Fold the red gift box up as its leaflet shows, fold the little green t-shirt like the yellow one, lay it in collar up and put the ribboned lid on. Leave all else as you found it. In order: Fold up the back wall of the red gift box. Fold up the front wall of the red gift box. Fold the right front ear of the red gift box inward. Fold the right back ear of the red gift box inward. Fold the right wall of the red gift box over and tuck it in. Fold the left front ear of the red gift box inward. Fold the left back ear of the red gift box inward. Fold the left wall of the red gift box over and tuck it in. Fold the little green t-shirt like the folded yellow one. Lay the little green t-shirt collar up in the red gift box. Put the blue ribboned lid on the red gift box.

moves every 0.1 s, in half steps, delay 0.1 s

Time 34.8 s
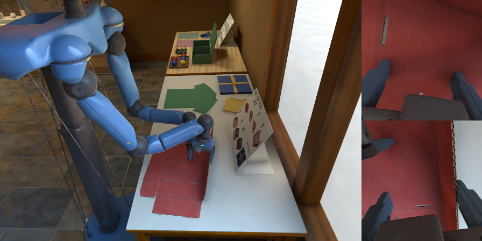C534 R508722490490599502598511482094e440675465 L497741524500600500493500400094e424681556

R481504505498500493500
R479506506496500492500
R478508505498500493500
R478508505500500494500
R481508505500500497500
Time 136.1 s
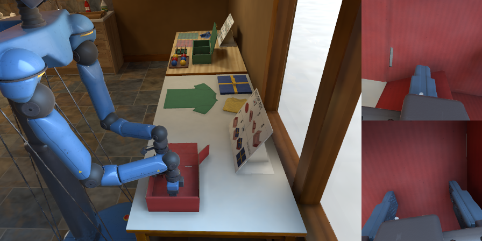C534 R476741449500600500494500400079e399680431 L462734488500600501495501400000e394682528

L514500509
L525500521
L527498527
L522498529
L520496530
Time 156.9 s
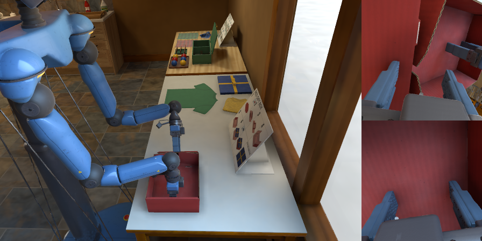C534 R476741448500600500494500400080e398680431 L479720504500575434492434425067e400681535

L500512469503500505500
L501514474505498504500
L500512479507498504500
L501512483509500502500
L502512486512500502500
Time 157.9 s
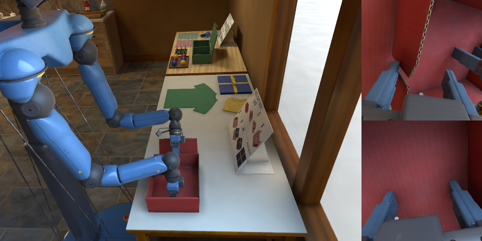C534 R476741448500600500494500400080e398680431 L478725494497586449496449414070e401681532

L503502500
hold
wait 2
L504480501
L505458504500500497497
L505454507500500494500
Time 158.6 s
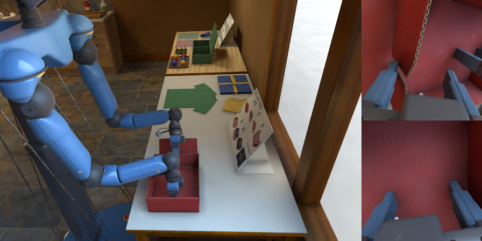C534 R476741448500600500494500400080e398680431 L478724494497587450495450413070e401681532

L504460511500500494496
L506466515500500494500
L506470521500500494500
L506476534500500494500
L507480548499500492494
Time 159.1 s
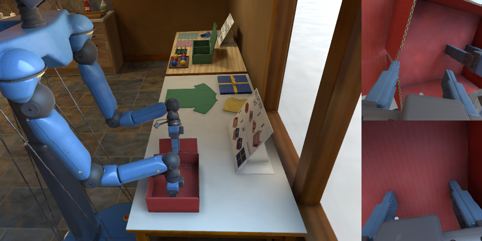C534 R476741448500600500494500400080e398680431 L479713498503587450493450414066e400681533

L508484562
L509490570501500496500
L509496567500500497500
L507500560500500500495
L507504560
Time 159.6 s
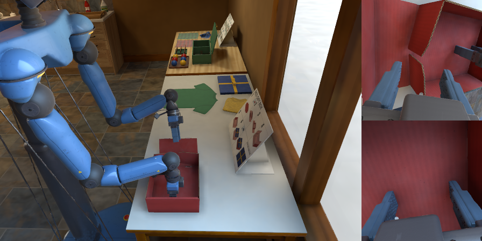C534 R476741448500600500494500400080e398680431 L480709515508586449490450414060e400681536

L507506560
L505506559
L507510558500500500495
L507514558
L506516552
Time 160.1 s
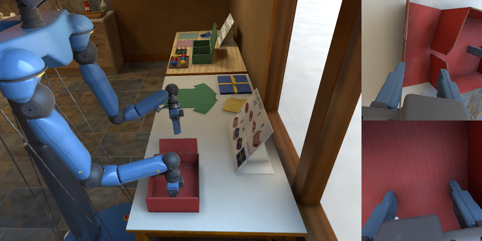C534 R476741448500600500494500400080e398680431 L481710532508586449490450414050e403680539

L506510531
L502504510
L503502500
hold
L503504497503500500495
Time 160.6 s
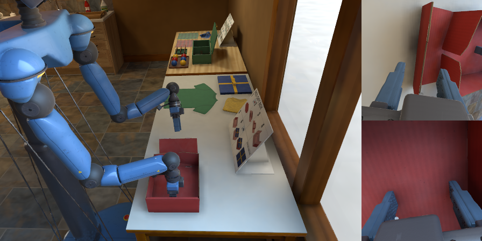C534 R476741448500600500494500400080e398680431 L481712540508586449490450414050e405680541

L502514488510496501500
L501524477514492502500
L502528473514492502500
L502530476510494501500
L501534480506498500496
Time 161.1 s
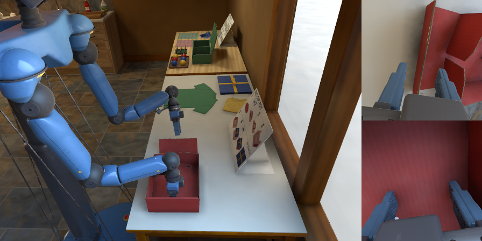C534 R476741448500600500494500400080e398680431 L481716536509590457494458410045e401681539

L503538481504500501500
L501540483503500500496
L502540486
L502532488500500500496
L502520491
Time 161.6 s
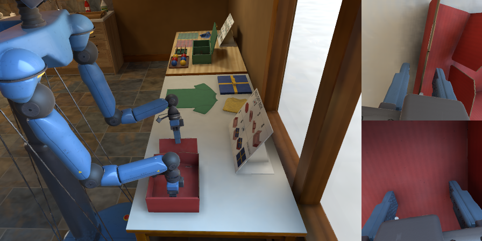C534 R476741448500600500494500400080e398680431 L481726531510591461495461408037e398681537

L502510494502500501496
hold
L503502500500500500496
hold
L503502500500500500496
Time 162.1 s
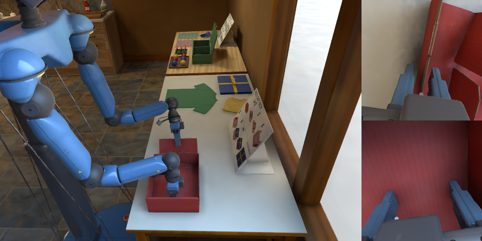C534 R476741448500600500494500400080e398680431 L481729530510592461495461408025e398681536

hold
L503500500500500500496
hold
L501502498500500500496
hold
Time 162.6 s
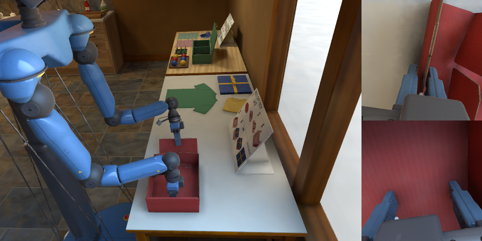C534 R476741448500600500494500400080e398680431 L481729530510592461495461408017e398681536

L504500498500500500497
L504500498
L503502500502500501497
hold
hold
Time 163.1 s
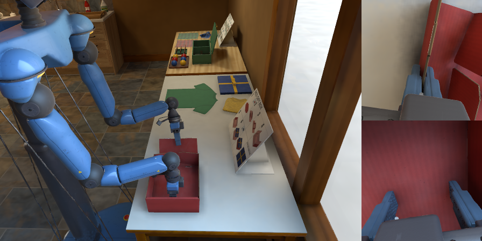C534 R476741448500600500494500400080e398680431 L481729530510592461495462408007e397681536

hold
L503500497499500502497
hold
L501502498
L501502498500500500500
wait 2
L503492497497500500500
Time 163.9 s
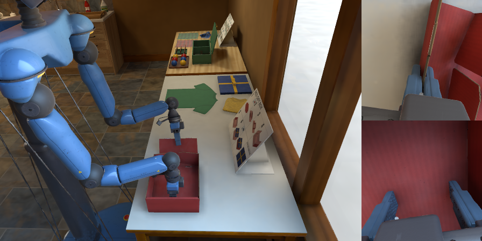C534 R476741448500600500494500400080e398680431 L481729530510592461495462408007e397681536

L503480497
L503474497496500502500
L502472494494500500500
L502468491492500501500
L503464487492500501500
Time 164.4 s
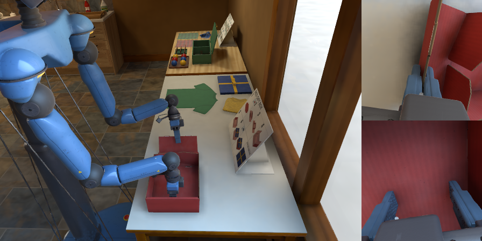C534 R476741448500600500494500400080e398680431 L481724529510591459495459409007e398681537

L503462481490500502500
L502462476489500501500
L500464472489500501500
L501468467489500501500
L500474463487500500500
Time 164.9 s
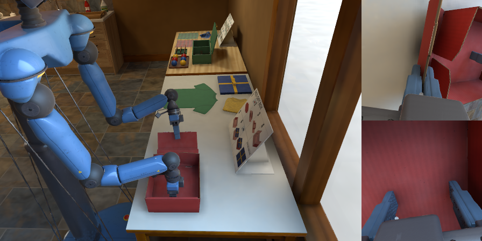C534 R476741448500600500494500400080e398680431 L481714525509587452495452412007e400681537

L501478462489500501500
L499484460489500501500
L501490462
L500496466492500501500
L502500470
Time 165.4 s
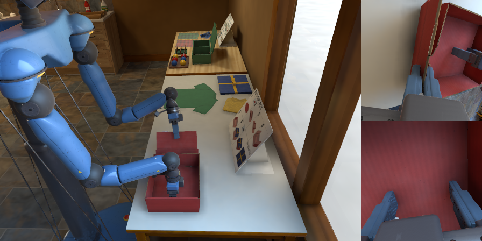C534 R476741448500600500494500400080e398680431 L480707516509584446495446416007e400681536

L501502474493500502500
L501504477493500502500
L501504483494500500500
L503504487494500500500
L502504491
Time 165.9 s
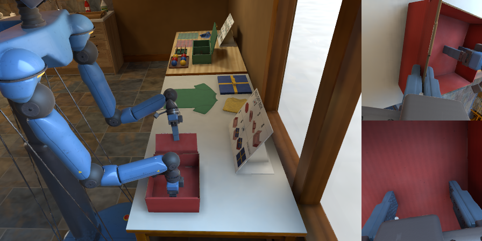C534 R476741448500600500494500400080e398680431 L480706511509581442495442419007e399681535

hold
hold
L503508513
L505512528
L504514532
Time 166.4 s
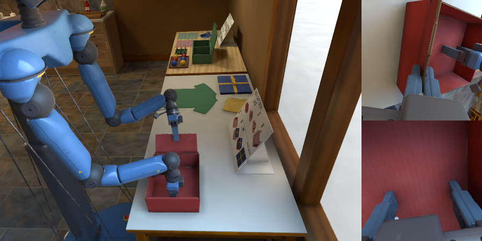C534 R476741448500600500494500400080e398680431 L480706511509580440495441420007e399681536

L504516532
L506522531
L506526531
L506530531499500502500
L505532528
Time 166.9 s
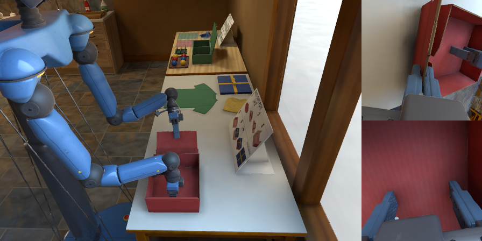C534 R476741448500600500494500400080e398680431 L480710521509579440495440420007e400681537

L503528521499500502500
L503522513500500500509
L503514505500500500500
L503508500500500500524
L503506500
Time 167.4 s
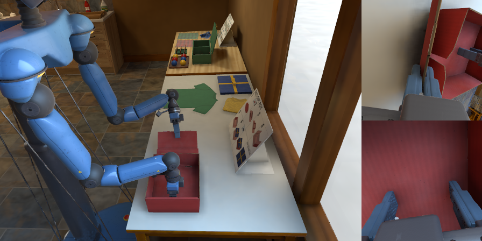C534 R476741448500600500494500400080e398680431 L481714527509578439495439421007e401681539

L503504500
L505500504
L504494508
L504488511500498500500
L504484514
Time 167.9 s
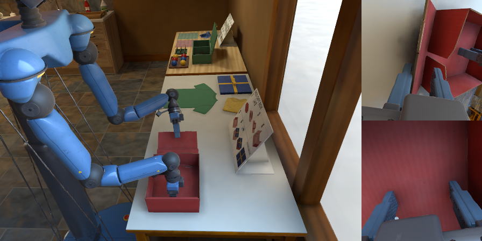C534 R476741448500600500494500400080e398680431 L481714528509578439495439421031e401681539

L504478517501498498500
L506474521
L506472524500498497500
L505470522
L504482514
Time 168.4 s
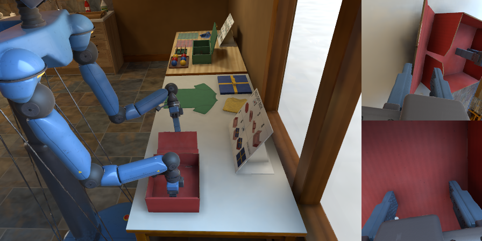C534 R476741448500600500494500400080e398680431 L481707533512578439496439421031e403680541

L505494504
hold
hold
L503510521501504498505
L504520545500510497511
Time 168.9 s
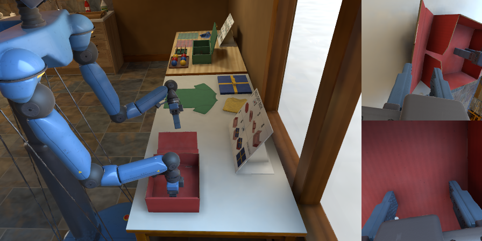C534 R476741448500600500494500400080e398680431 L482705536512578439495439421031e404680542

L504526548500510497500
L506528539500508497520
L502528528500508500500
L500526518502506501514
L502530507502502504500
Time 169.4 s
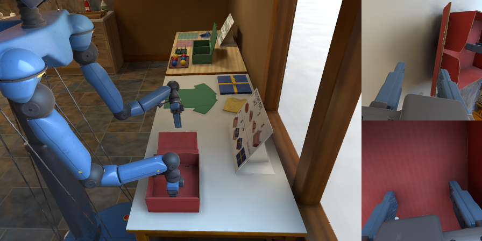C534 R476741448500600500494500400080e398680431 L482712547508578437487439422057e408679546

L501538498500500506514
L501542496500500506500
L501542493502500507510
L501534490502500507500
L500522487500500506506
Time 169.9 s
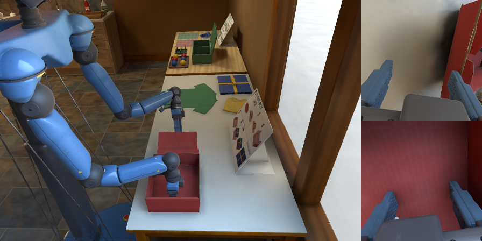C534 R476741448500600500494500400080e398680431 L481722546504578438490439422085e409678546

L501508477
L500498466500500500503
L500490453
L501484446501500498500
L501480443501500496500
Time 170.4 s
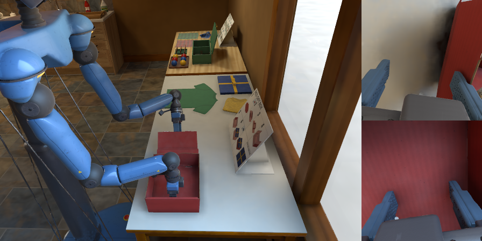C534 R476741448500600500494500400080e398680431 L481721538503578438491438422094e407679543

L501476443
L501474446503498497500
L501478446
L501484443503500500500
L499492442
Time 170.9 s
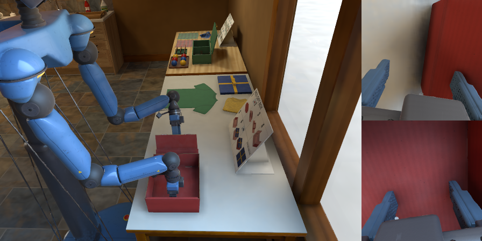C534 R476741448500600500494500400080e398680431 L480715523505580440490440420094e401681538

L499496442500500503500
L498500441502500504500
L499504442502500504500
L498506446502500504496
L499510452503500505500
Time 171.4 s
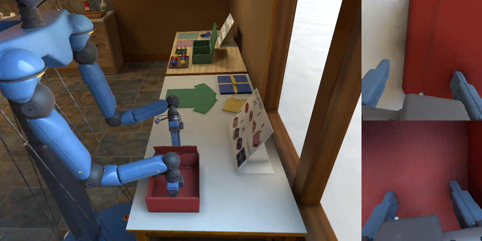C534 R476741448500600500494500400080e398680431 L479715507503581441491442419094e399681535

L500514456503500505492
L500518463502500507500
L500520472502500507495
L501522477502500507500
L501522480503500505500
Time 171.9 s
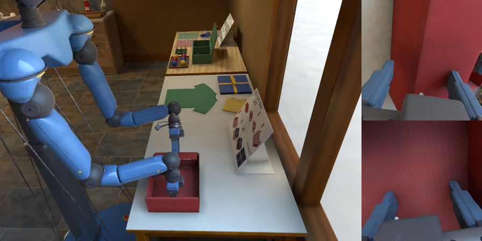C534 R476741448500600500494500400080e398680431 L478719497499582443494443418082e400681533

L500520484
L502518488502500501495
L502518491
L502516494503500500500
L501516496
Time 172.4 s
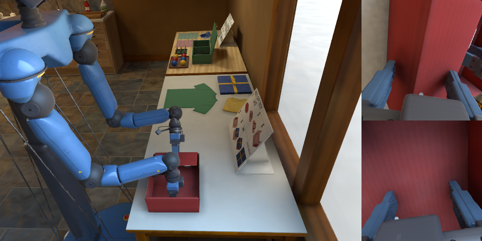C534 R476741448500600500494500400080e398680431 L478723494497583444496444417077e401681533

L503514497
L503510497
hold
hold
hold
L503506500508500499494
